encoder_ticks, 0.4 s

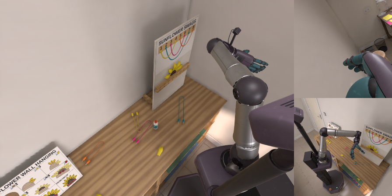R joints -28 22 -36 83 124 -101 5, 459 -209 1513, 24 -91 -35, -97 -24 -4, 96, tips 15 -12 123, 21 106 124, 4 106 125, -13 107 122, -28 104 102. Torso joints 902. Base. Camera -129 483 2096, 60 -12 -79, -20 -98 -1
1729,2301,1633,2990,3456,898,2100,96,15,-12,123,21,106,124,4,106,125,-13,107,122,-28,104,102,902,0,0,2048

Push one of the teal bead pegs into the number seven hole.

1728,2304,1633,3003,3460,905,2114,96,15,-12,123,21,106,124,4,106,125,-13,107,122,-28,104,102,861,0,0,2048
